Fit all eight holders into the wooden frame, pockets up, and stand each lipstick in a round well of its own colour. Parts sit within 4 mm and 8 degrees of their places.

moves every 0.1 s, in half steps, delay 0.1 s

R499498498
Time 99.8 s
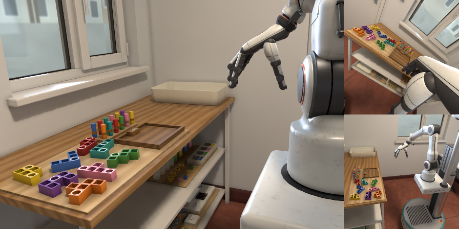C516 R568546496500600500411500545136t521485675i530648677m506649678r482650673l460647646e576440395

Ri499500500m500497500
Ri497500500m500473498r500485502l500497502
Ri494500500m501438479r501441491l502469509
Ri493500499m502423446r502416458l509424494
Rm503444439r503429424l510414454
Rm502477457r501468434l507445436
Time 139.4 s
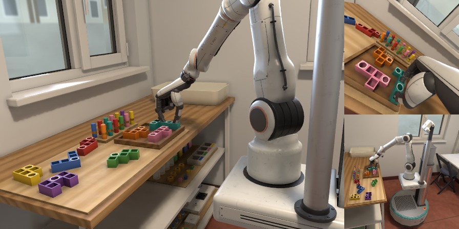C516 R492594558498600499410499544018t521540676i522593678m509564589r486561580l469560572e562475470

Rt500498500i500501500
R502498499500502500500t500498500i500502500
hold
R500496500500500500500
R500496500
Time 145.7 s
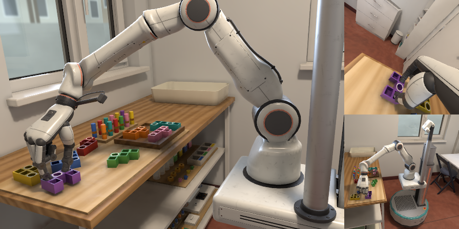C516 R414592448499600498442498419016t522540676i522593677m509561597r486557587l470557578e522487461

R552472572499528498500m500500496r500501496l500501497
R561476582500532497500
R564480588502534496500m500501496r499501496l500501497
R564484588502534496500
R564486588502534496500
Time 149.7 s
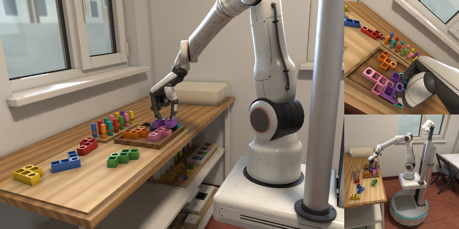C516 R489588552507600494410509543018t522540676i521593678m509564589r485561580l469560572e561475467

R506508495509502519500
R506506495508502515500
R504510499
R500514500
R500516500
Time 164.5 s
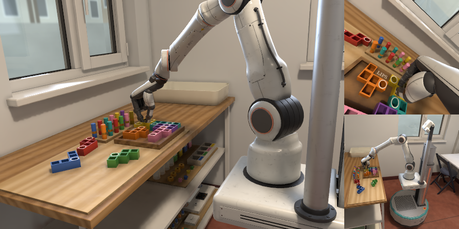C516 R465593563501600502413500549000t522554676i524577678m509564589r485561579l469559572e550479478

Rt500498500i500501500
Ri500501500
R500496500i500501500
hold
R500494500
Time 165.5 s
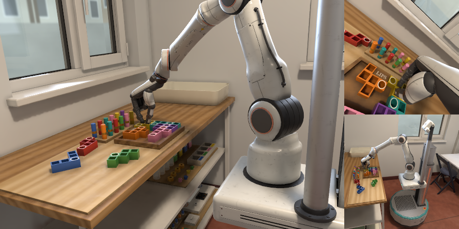C516 R465590563500600502412499548000t522551677i524579678m509564589r486561580l468559572e551479477

R465460466500496500500m500498510r500498505l501499504
R445464450500496500500m500498512r499497509l502498508
R432468437500496503500m500500507r499498506l501500505
R428476433500496503500m500501504r499501505
R431482433498494501500m500500503r500500503l500500502
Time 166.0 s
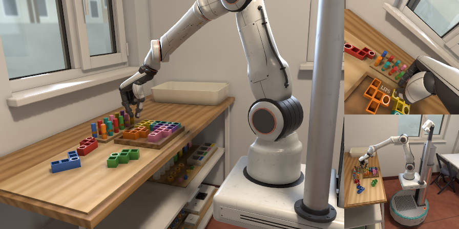C516 R451581552499600502411498545000t522552677i523581678m509563600r486558589l469557581e550478471

R427484431498494501500m500500503r500500503
R425486433500494503500m500500502l501499502
R427490431500494503500m500499502r500499502
R428494433498496504500l501499501
R428502433498496504500m500499502l501499501
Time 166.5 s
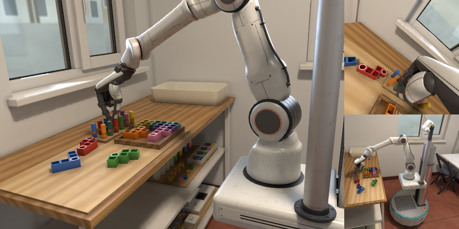C516 R431578533499600502409498541000t522552677i523581678m509562604r486558593l470556584e544479469

R431514436500494503500
R444534445500494503500
R458550457
R477554477
R492544491
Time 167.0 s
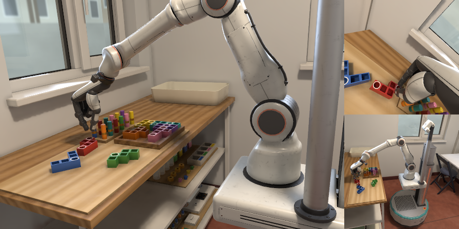C516 R415586519498600502407497537000t522552677i523581678m509562606r486557593l470555584e534483469

R502524499
hold
hold
hold
hold
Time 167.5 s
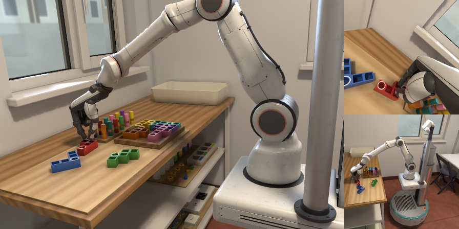C516 R414591518497600501407497537000t522552677i523581678m509562606r486557593l470555584e533483470

hold
R503498500
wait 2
R503512500
R504526502
R503528500498500501500
R503516500
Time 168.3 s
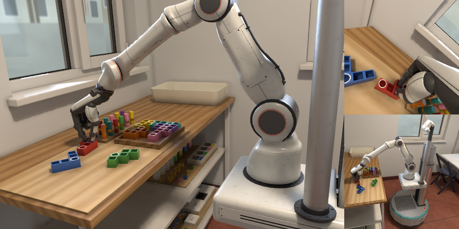C516 R415596519497600501407497537000t522552677i523581678m509562606r486557593l470555584e531484471

R503508500
Ri500501500
Rt499498500
Ri500498500
Rt499499500i500497500
Rt499498501i500496501
Ri501496500
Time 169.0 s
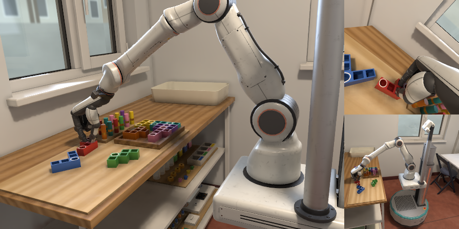C516 R415596519496600501407496537000t522553676i523579678m509562606r486557593l470555584e531484471

Rt500501500i500498499m500500499
Rt500507498i501494497m500500496r500500497l500501498
Rt501512496i501490496m500499495r500500496l501500496
Ri502490496m500500495r500500496l501501496
R502496499t501512496i502489496m500500495r500500496l501501496
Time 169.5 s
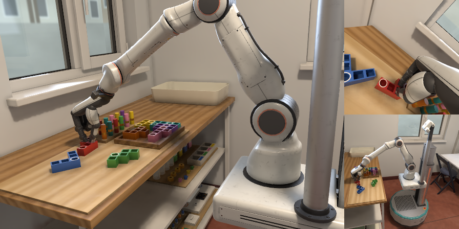C516 R415597519496600501407496537000t522554676i523577678m509561602r486557590l470556581e531484471

R503484500t501511497m500500495r500500496l501501496
R503464500m500500496r500501496
R504442502500504500500m500500496r500501496l500501497
R510428502500510500500m500500496r500501496l500501497
R520426504499520498500
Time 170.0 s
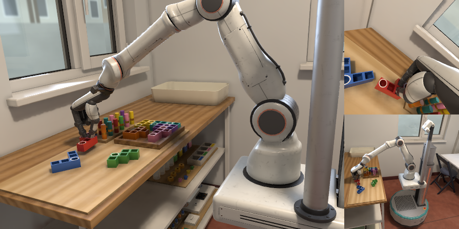C516 R415588519496600501408496540000t522554676i523577678m509562595r486558584l470557576e536482468

R529432506497530497500m500501496r500501497l500501497
R535450507497534497500
R535468507499536496500m500501497r499502498l500501498
R535480507499536496500
R535488507499536496500
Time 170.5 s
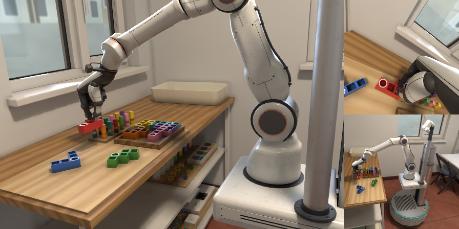C516 R423575520497600499424499564000t522554676i523577678m509563590r486560580l469559572e544478463

R535492507499536496500m500501499r500502499
R535494507499536496500
R535498507500536494500
R535500507500536494500
R535502507499536496500
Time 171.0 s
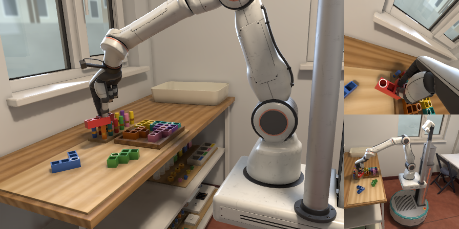C516 R433573522499600498450501586000t522554676i523577678m509564589r486561580l469559572e546477461

R535502507499536496500
R536504505500536494500
R536504505500534494500
R535506507500534494500
R535508507499536496500
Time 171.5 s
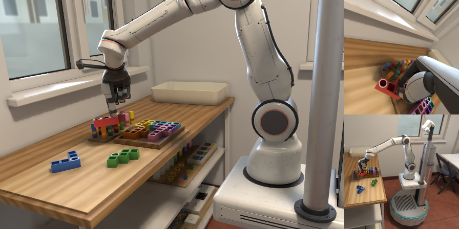C516 R442574524501600497481503598000t522554676i523577678m509564589r486561580l469559572e545477461

R535510507499536496500
R536510505499536493500
R535510507499536493500
R535510507500536494500
R535512507500536494500
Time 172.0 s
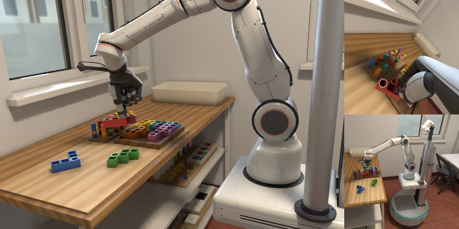C516 R451577526503600496515504599000t522554676i523577678m509564589r486561580l469559572e541478462

R535516507500534494500
R534518505500532494500
R531520505499530496500
R525524505499524496500
R517526504499516496500
